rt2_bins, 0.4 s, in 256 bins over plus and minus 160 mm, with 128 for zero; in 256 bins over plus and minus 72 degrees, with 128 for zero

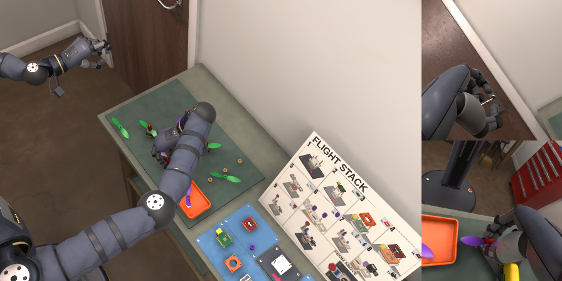R 572 -73 62, 0 0 -100, -86 51 0, 8, tips 15 35 125, 24 59 126, 7 58 126, -10 40 66, -21 39 59. L 599 271 209, 81 -10 -58, -58 7 -81, 10, tips 18 -29 106, 18 -65 108, 6 -44 74, -10 -40 66, -21 -39 60. Camera 176 -637 1246, 39 38 -84, 76 -64 6

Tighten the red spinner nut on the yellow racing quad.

0 127 128 128 128 128 126 255 129 136 125 128 126 127 127 125 126 128 128 126 129 128 126 128 128 128 128 128 128 227 128 128 128 128 128 128 128 128 128 128 128 128 128 128 128
